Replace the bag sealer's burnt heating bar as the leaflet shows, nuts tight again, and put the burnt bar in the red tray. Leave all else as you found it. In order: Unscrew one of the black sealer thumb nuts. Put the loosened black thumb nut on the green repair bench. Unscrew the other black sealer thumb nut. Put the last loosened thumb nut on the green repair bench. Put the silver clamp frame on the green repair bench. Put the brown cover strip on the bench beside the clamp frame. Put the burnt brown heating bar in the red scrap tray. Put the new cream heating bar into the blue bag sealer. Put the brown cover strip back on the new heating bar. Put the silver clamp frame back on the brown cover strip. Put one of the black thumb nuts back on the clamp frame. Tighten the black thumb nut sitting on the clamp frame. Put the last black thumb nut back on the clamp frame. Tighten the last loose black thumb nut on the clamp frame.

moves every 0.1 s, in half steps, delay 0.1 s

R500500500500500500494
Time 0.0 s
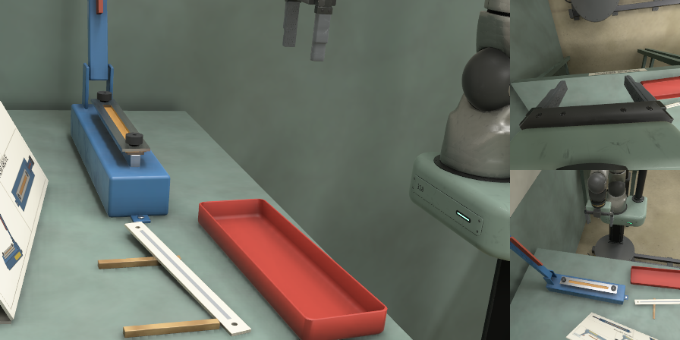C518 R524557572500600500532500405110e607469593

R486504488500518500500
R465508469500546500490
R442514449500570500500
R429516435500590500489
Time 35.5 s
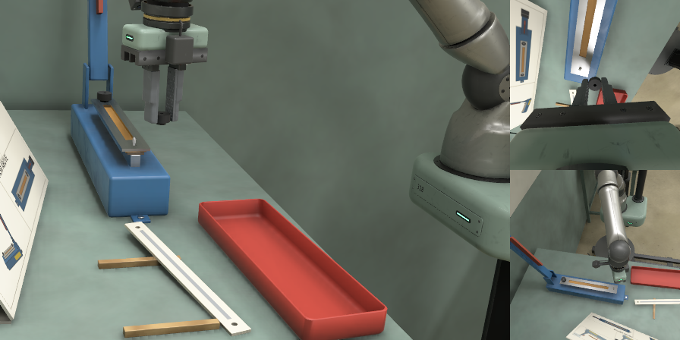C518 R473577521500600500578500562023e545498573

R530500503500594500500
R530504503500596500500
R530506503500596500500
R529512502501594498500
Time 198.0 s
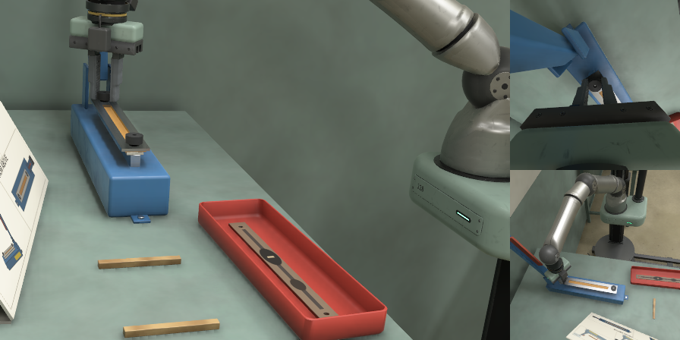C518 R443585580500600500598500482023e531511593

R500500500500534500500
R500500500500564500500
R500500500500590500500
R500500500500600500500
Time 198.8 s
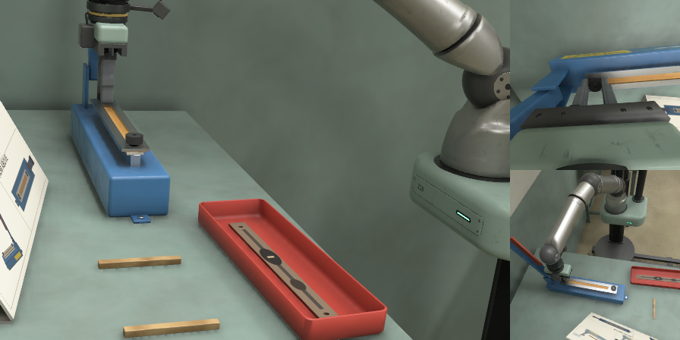C518 R444585579500600500523500403023e532510587

R499500502500602500500
R499500502500602500500
R499500502500604500500
R499498502500604500500
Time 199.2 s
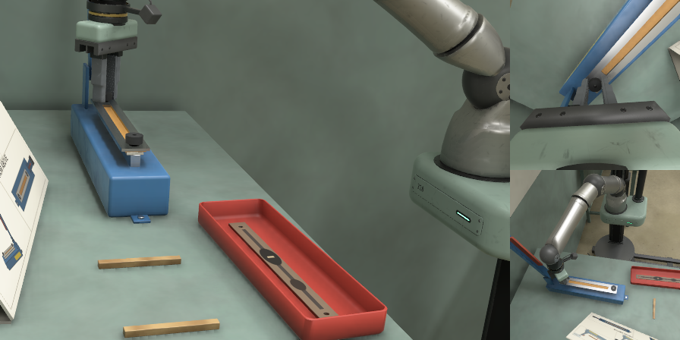C518 R444585579500600500447500415023e533510583

R499498502500602500500
R499498502501602498500
R499498502501602498500
R501498503500602500500
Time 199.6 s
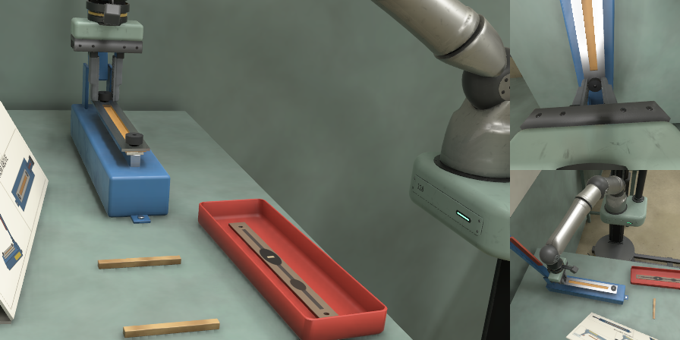C518 R443585579500600500403500478023e533511578

R501498503500604500500
R501498503501604498500
R501498503501602498500
R501498503501602498500
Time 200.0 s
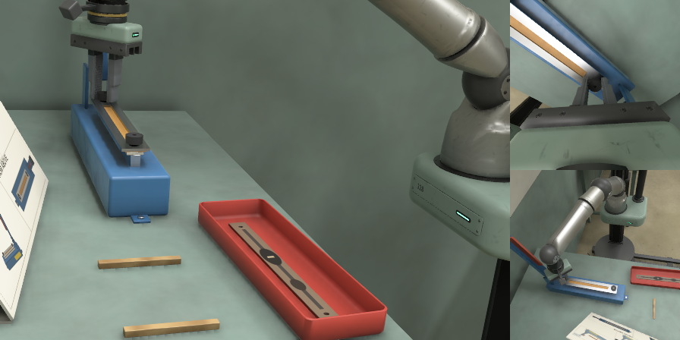C518 R443585579500600500415500553023e533512574

R501498503501596498500
R501498503500562500500
hold
hold
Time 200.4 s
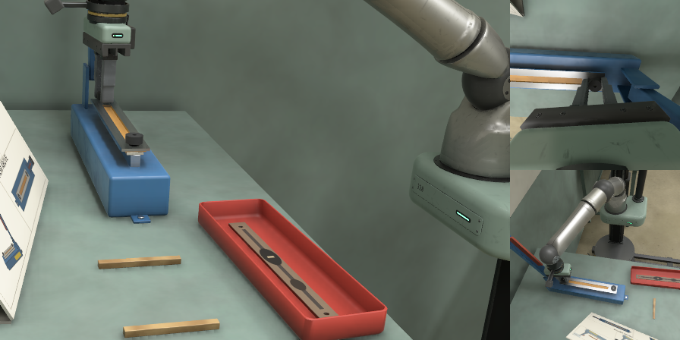C518 R443585579500600500456500590023e533514571

hold
R502498501501502498519
hold
hold
hold
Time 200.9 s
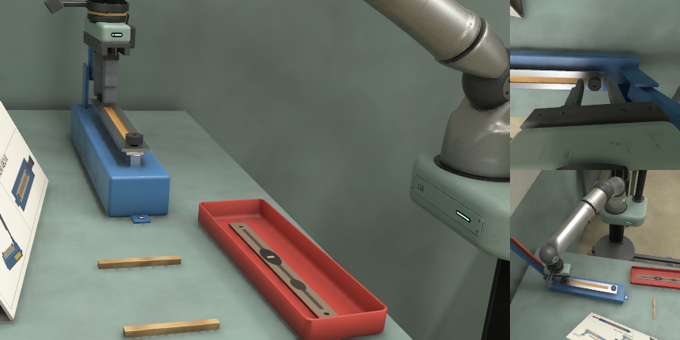C518 R443585579500600500457500590042e532514571

R500490500
R500466500
R508442498500500500503
R520426493
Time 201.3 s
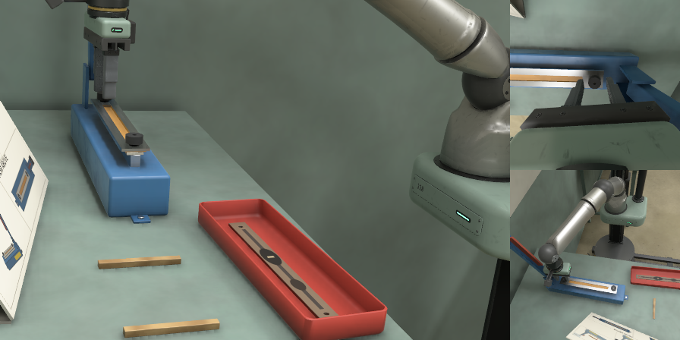C518 R443582579500600500457500590042e533513571

R540430486500500500511
R563448482
R577460477500500500510
R584466474
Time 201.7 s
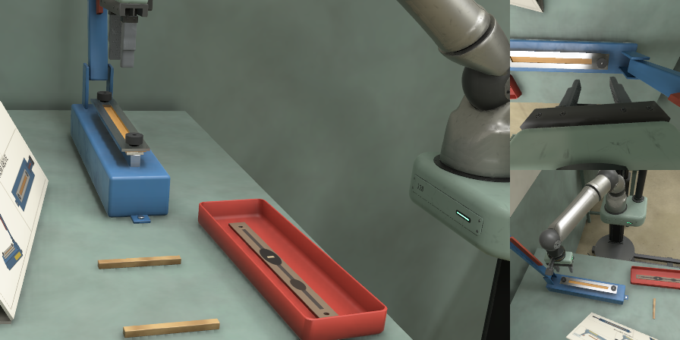C518 R450569577500600500457500590055e542502569

R575472478500500500505
R558480482
R535488490501500498500
R516494495
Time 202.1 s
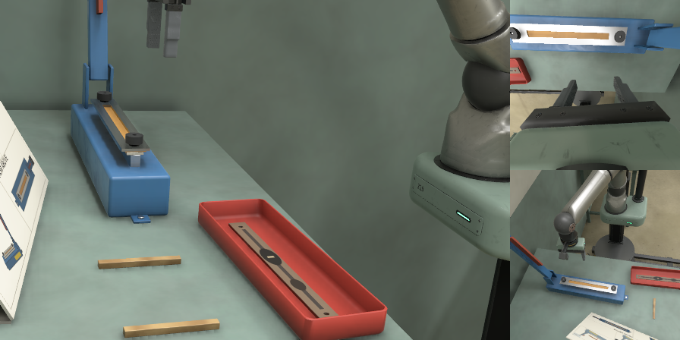C518 R468561572499600500457500590070e558489567

hold
hold
hold
hold
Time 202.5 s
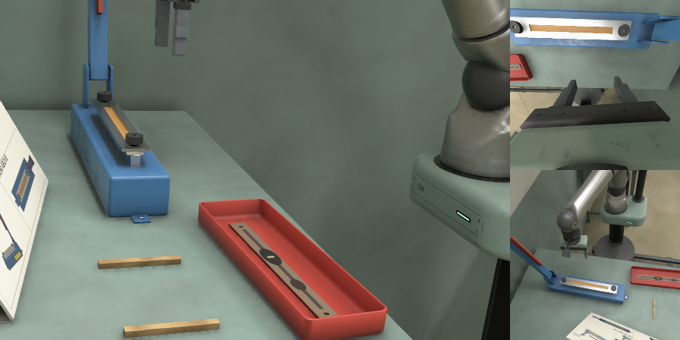C518 R470561571500600500457500590070e559488567

hold
hold
hold
hold
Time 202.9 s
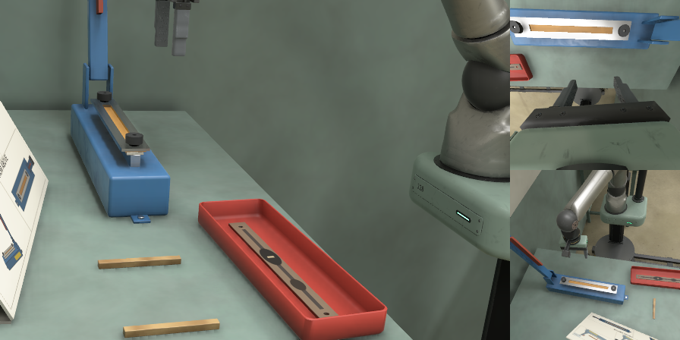C518 R470561571500600500457500590070e559488567

hold
hold
hold
hold
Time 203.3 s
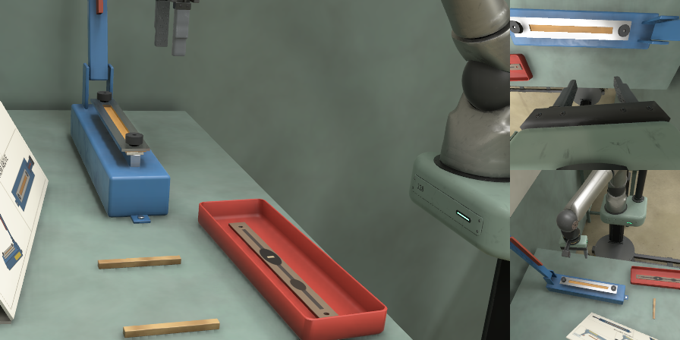C518 R470561571500600500457500590070e559488567

done
